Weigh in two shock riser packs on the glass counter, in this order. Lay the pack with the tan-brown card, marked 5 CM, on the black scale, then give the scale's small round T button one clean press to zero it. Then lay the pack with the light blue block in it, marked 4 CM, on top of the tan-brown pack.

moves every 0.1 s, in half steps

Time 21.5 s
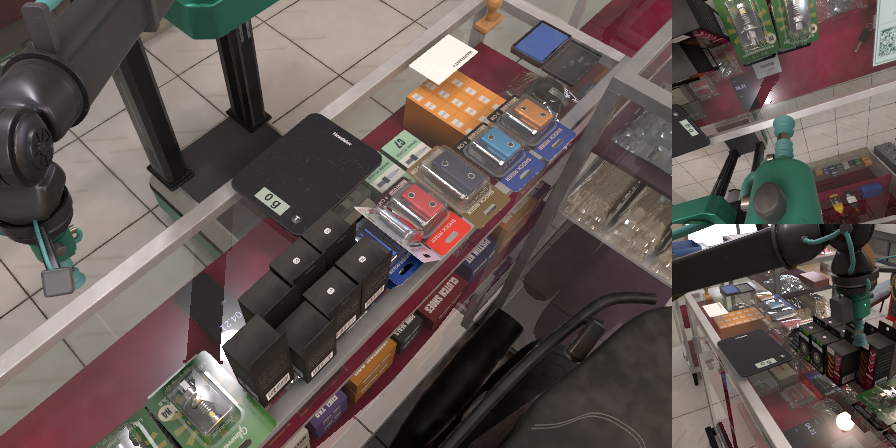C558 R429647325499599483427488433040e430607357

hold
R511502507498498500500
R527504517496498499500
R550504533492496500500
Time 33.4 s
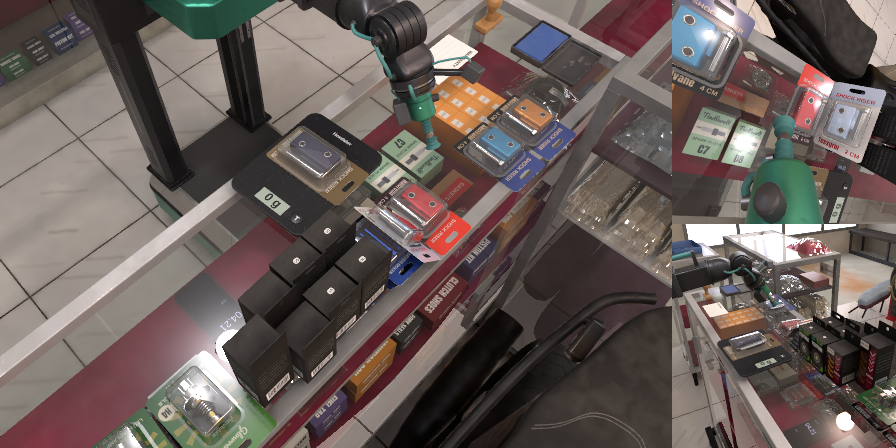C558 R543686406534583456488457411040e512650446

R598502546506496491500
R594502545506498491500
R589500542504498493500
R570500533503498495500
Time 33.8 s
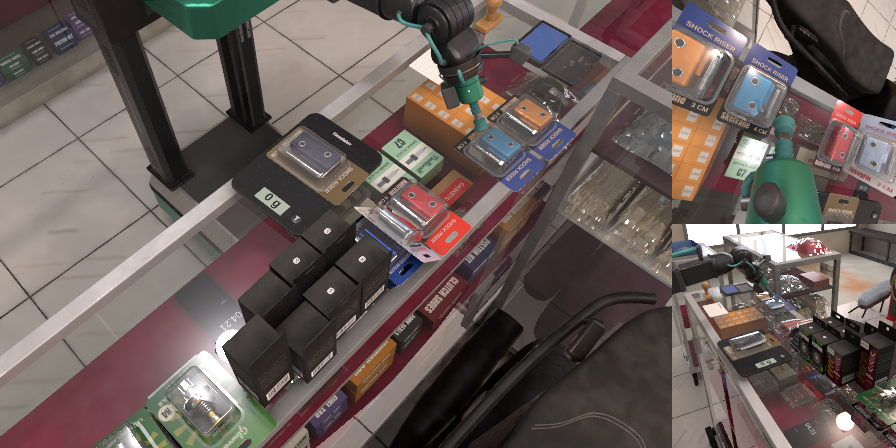C558 R563687416539582459487461409040e527650452

R546500523503498497500
R522500511
hold
hold
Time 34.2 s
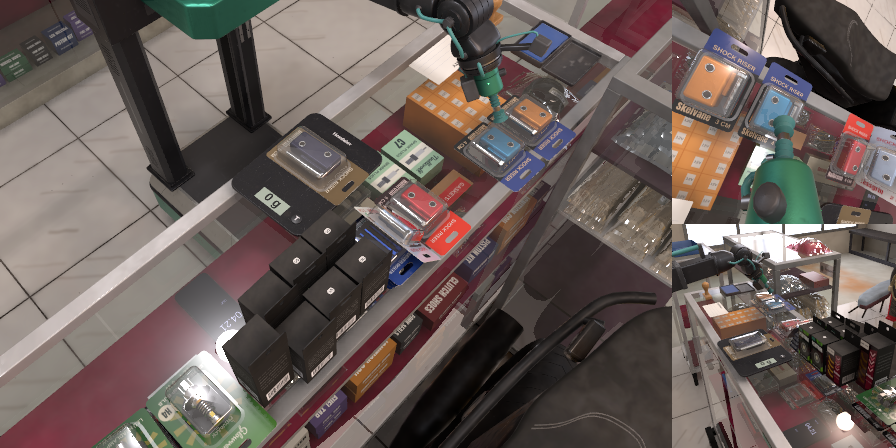C558 R570687419541582461487462408040e532650454

hold
R502508499507500506500
R505516495515500514500
R506522493521500522500
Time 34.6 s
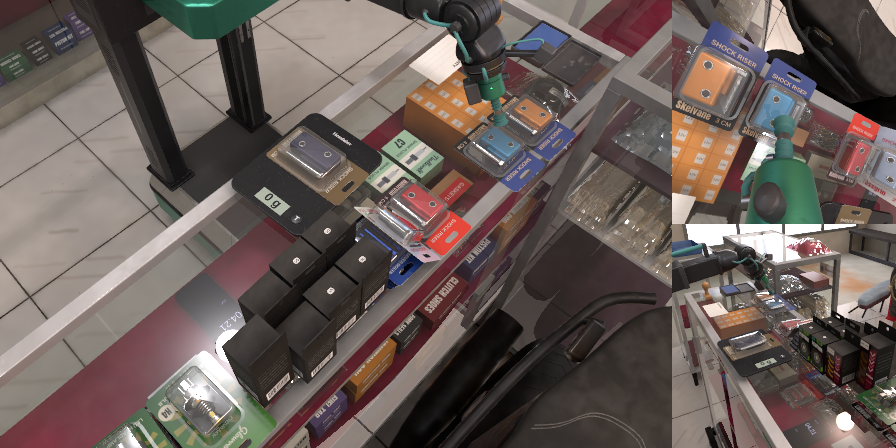C558 R570689418535587467490468406040e534650452

R506524493524500527500
R505526495526500527500
R505526495526500527500
R503524497526500527500
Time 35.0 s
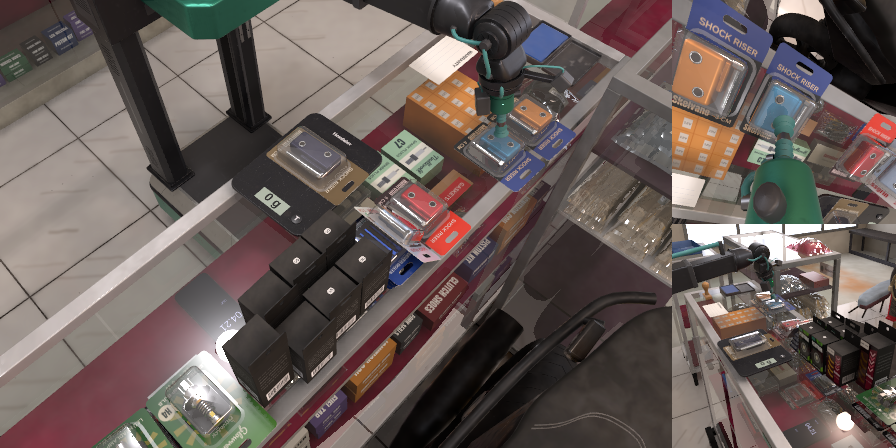C558 R571694417516597484494485401040e544650443

R500522498526500527500
R500518500523500524500
R500514500518498519460
R500512500
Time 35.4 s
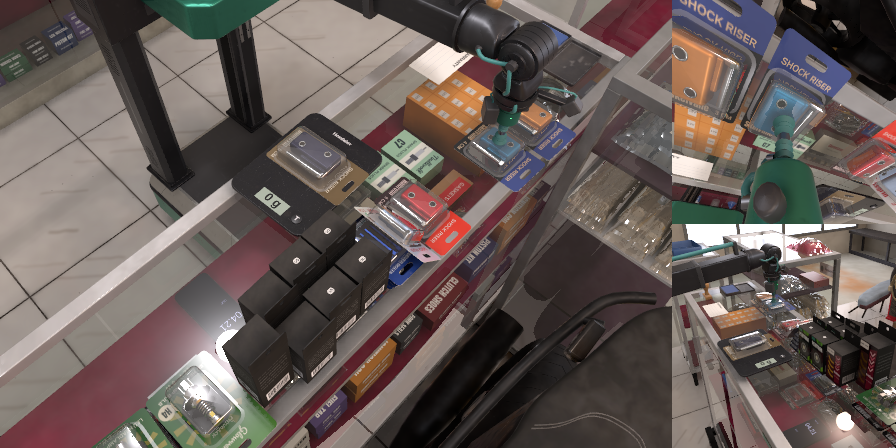C558 R572698417501600499496499400040e553652434

R500512500503500503500
R500510500
hold
hold
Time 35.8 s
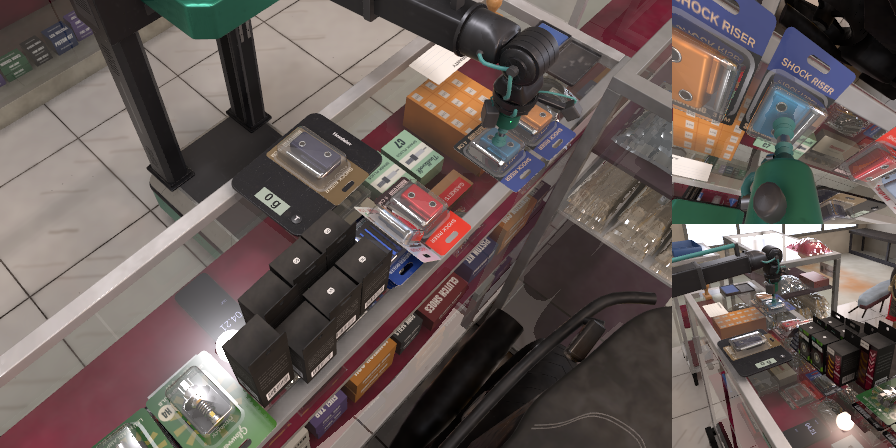C558 R572699417500600500496500400040e553653434

hold
hold
hold
hold
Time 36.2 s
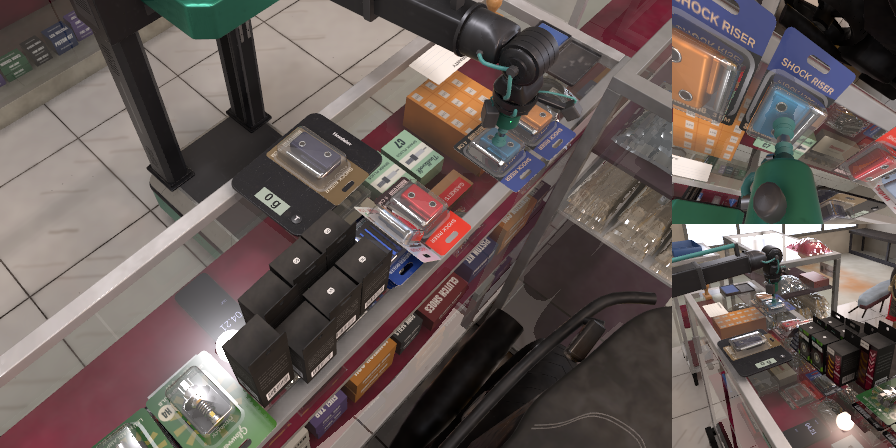C558 R572699417500600500496500400000e553653434

R500480500
R500456500
R494430499
R484414498
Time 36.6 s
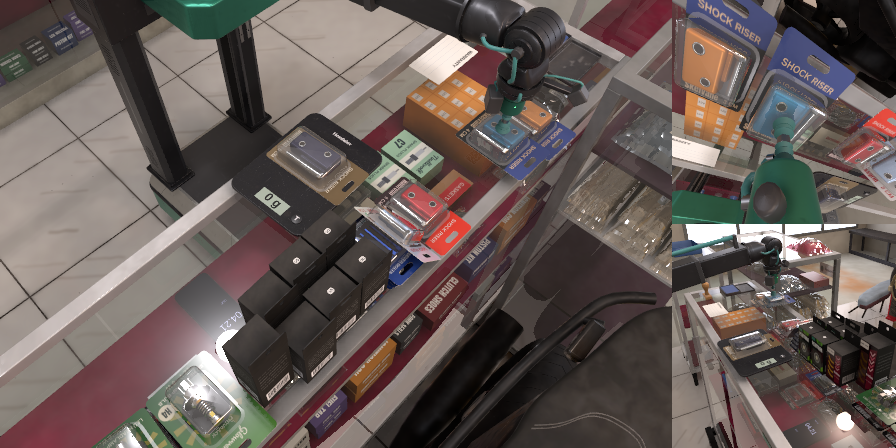C558 R571689417500600500496500400000e553646434

R453430497
R421454493
R401478492500498500500
R395494491
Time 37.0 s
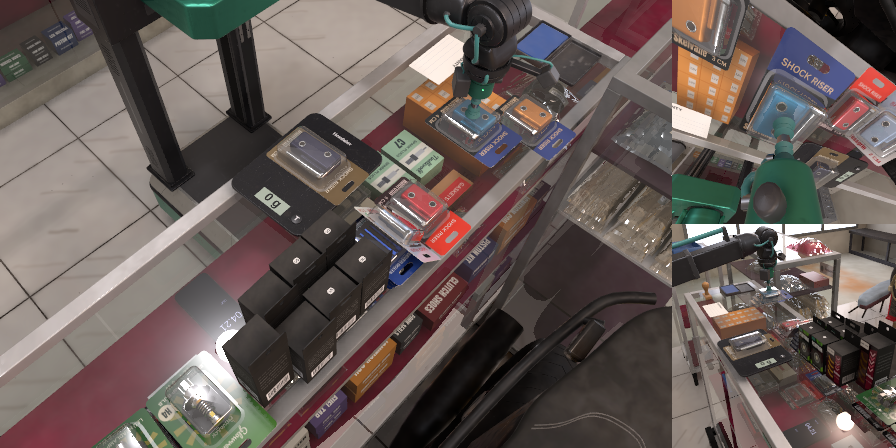C558 R553680415501600500497500400000e539637433

R397500492500496500500
R397500492
R397498492500496502500
R397498492500496502500
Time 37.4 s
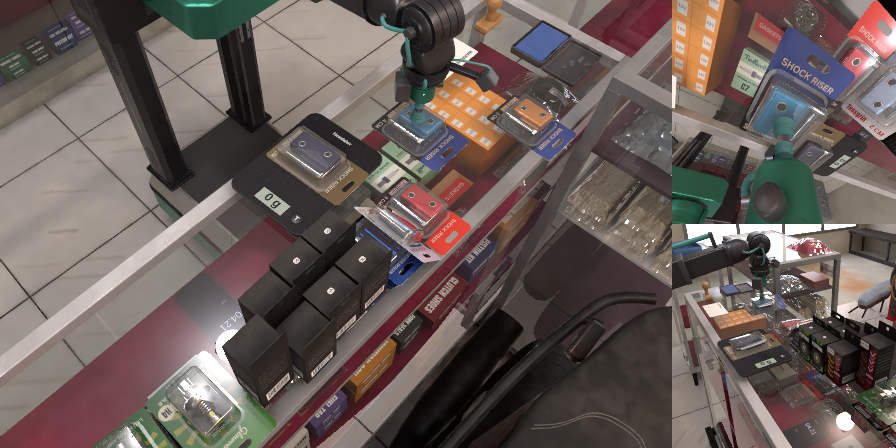C558 R531680413500600500500500400000e519637433

R395500491500496500500
R395500491500496500500
R397500492500496502500
R399500492500496502500
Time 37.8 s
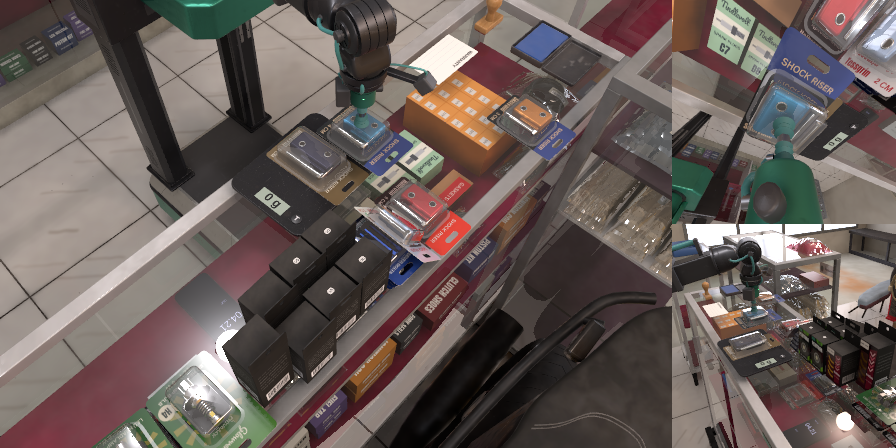C558 R509680411500600500503500400000e499638432

R401502492500496500500
R409508492
R437516495
R466522498
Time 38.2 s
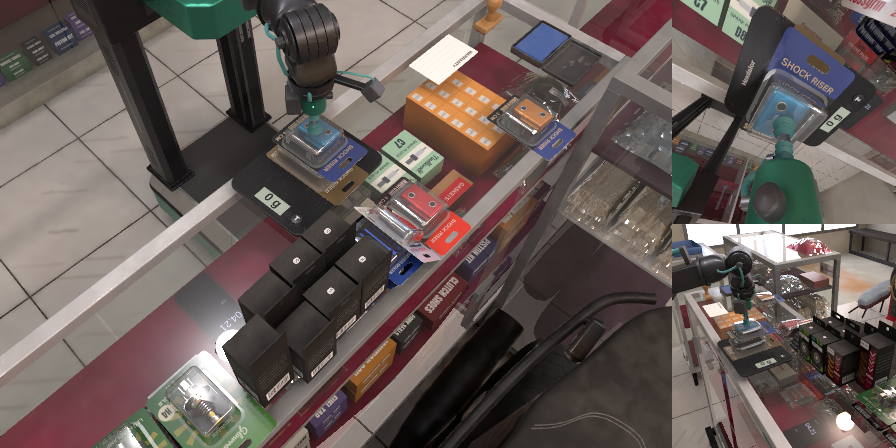C558 R492683410501600500504500400000e483640432

R486516499
hold
hold
hold
R500506500
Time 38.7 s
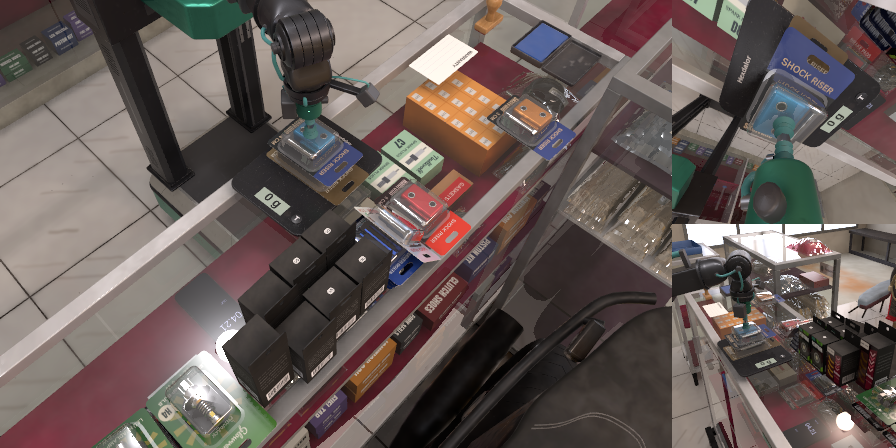C558 R491685410500600500504500400000e482642432

R500514500
R500514500
R500508500500500500530
hold
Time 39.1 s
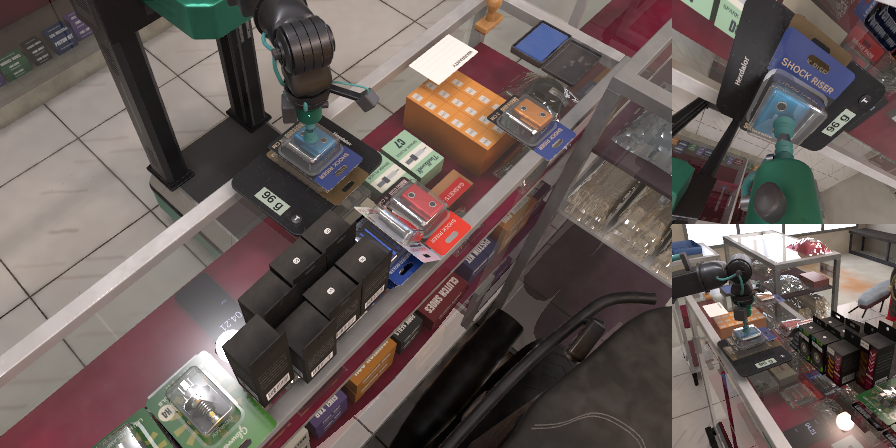C558 R491687410500600500504500400000e481644432

hold
hold
hold
hold
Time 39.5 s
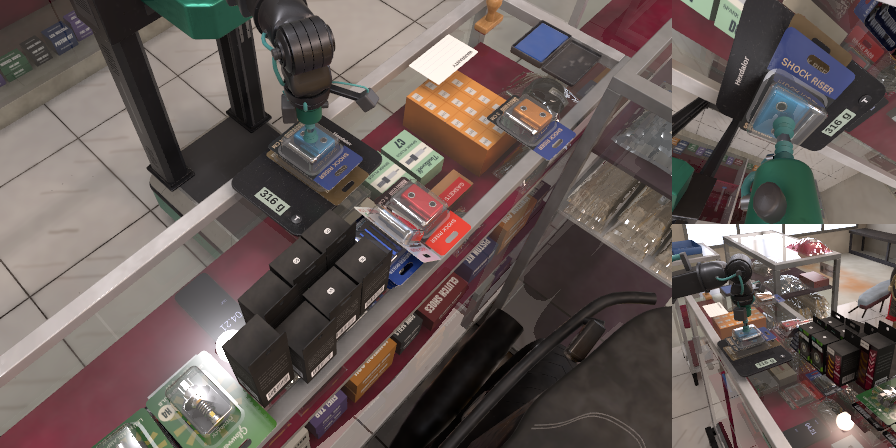C558 R491687410500600500504500400040e481644432

hold
hold
R500488498490500498500
R500474500481500493500
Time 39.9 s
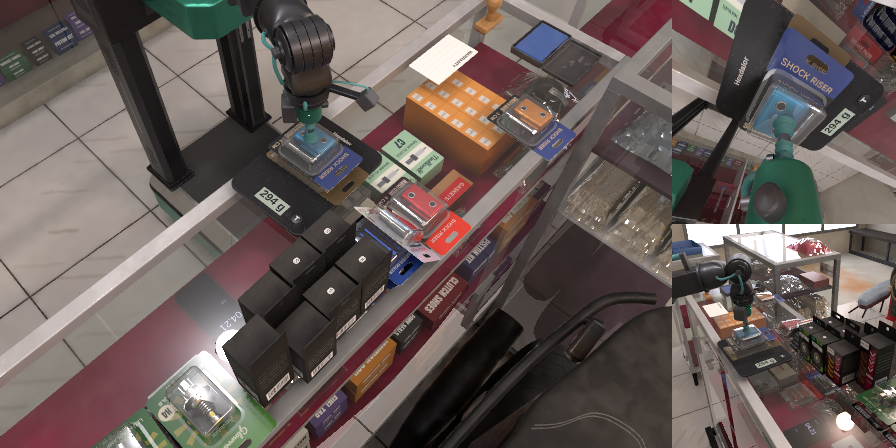C558 R491686410501600498504498400040e481643433

R500454502474500490500
R500440502470500487500
R499428506468500486500
R496422509466500486500
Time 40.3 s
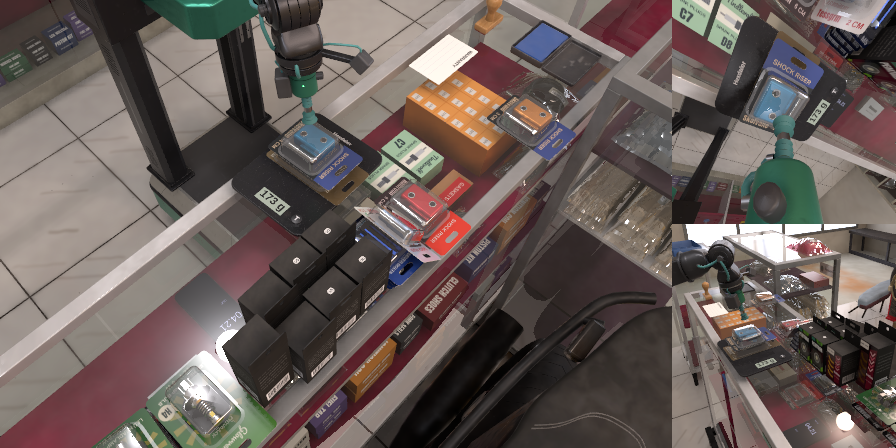C558 R491674410510597477503476403040e477635443

R495428513466500488500
R495438513466500488500
R495454511472500489500
R496468507480500491500
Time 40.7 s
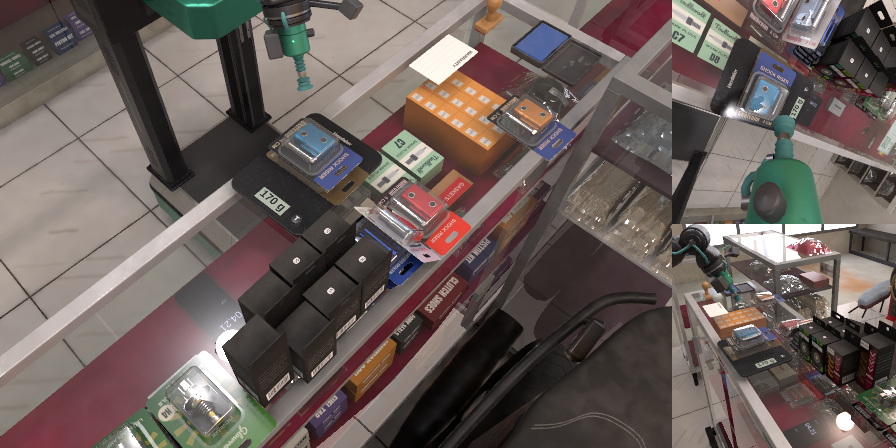C558 R490661413518587455500454411040e472628456

R499484504487500495500
hold
hold
hold
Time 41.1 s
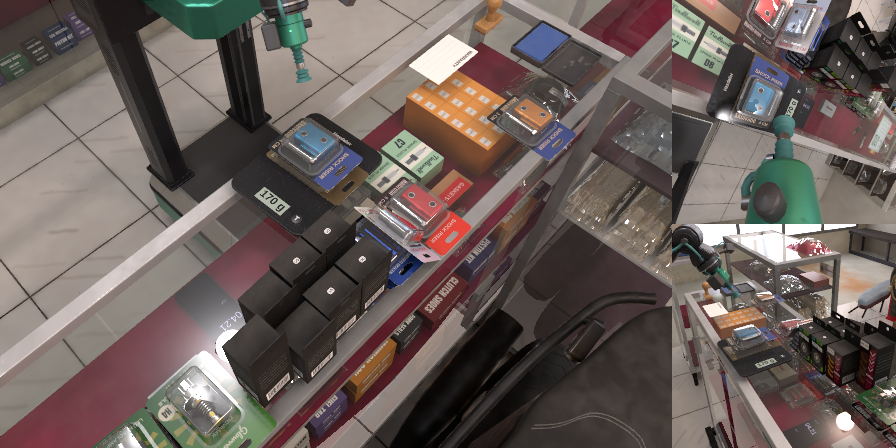C558 R490659413520584450499449414040e471628459

hold
hold
hold
hold
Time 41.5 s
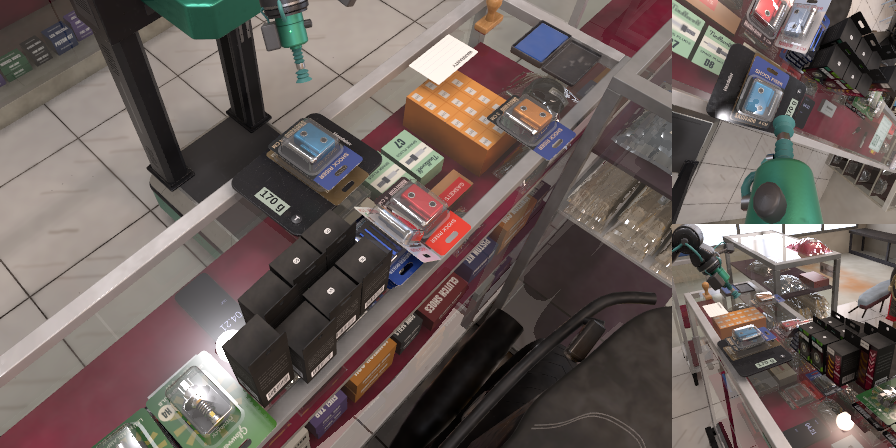C558 R490659413520584450499449414040e471628459

hold
hold
hold
hold
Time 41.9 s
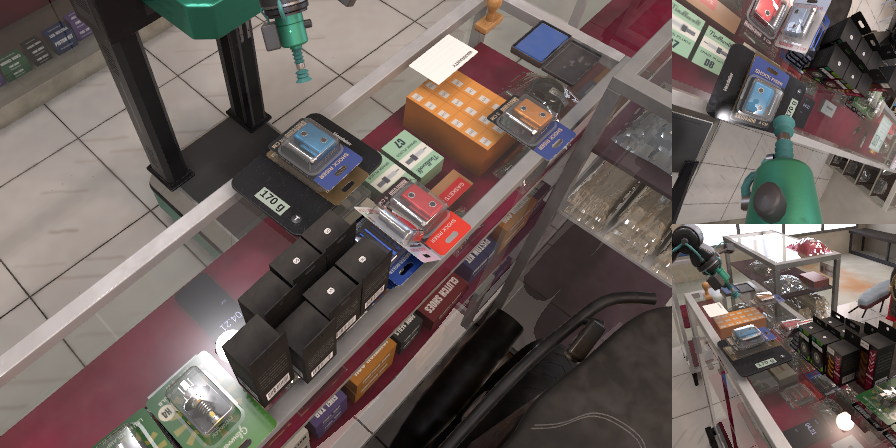C558 R489659413520584450499449414040e471628459

done
